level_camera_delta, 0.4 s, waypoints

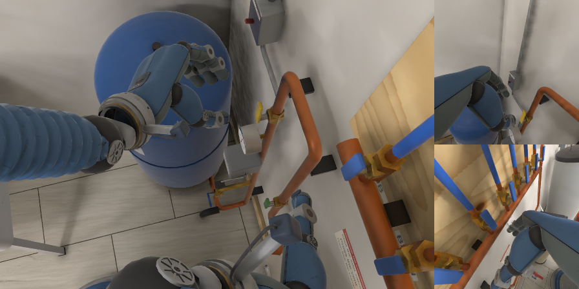R 162 597 32, 43 71 56, 54 30 -79, 154, tips 26 -17 196, 37 167 199, 7 168 200, -22 168 194. L 1 761 357, 60 79 9, 9 5 -99, 63, tips 27 -31 198, 37 -119 199, 7 -120 199, -22 -121 194. Camera 2066, 0 95 32, 100 0 0

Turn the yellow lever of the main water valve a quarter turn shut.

R499500502500500500500 L515509501502502504501t500501500i500499500m500500500r500500500
